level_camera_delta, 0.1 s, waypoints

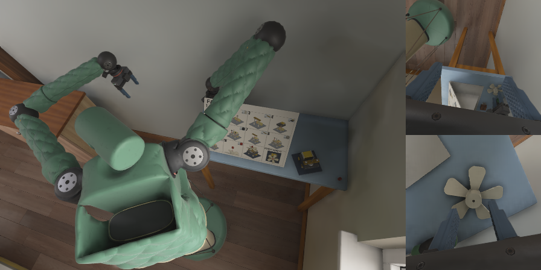R -95 1224 895, 0 100 0, -80 0 60, 44. L -542 914 825, 19 98 -7, 36 0 93, 90. Base. Camera 1296, -13 87 48, 99 15 0

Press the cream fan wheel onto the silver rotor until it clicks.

R501514500499501500500 L501500500500499500500 B500500499
